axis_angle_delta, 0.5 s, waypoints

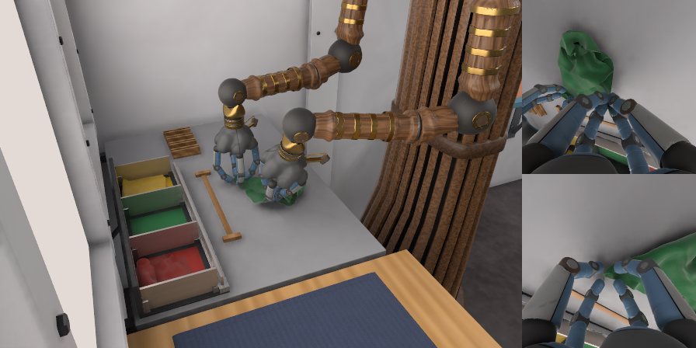R 533 -145 23, 0 1 -100, 12 99 1, 32, tips 0 -27 179, 26 0 179, 0 25 179, -26 0 179. L 483 44 66, 7 -38 -92, -63 70 -33, 1, tips 0 8 182, 12 -2 181, 2 -13 181, -11 0 181. Base. Camera 867 998 794, -29 -79 -54, -94 35 -2

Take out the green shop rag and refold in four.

right position: 0.0 0.0 -0.4; rotation: 0.10 -1.00 -0.03 0.2; gripper: 2.3; thumb: 0.0 0.6 0.0; index: -0.4 0.0 0.0; middle: -0.1 -0.4 0.0; ring: 0.5 0.0 0.0
left position: 0.0 0.0 0.0; gripper: 0.0; thumb: 0.0 -1.9 -1.1; index: -2.3 0.1 -1.4; middle: -0.3 2.3 -1.4; ring: 2.3 0.0 -1.4
base: 0.0 0.0 0.0
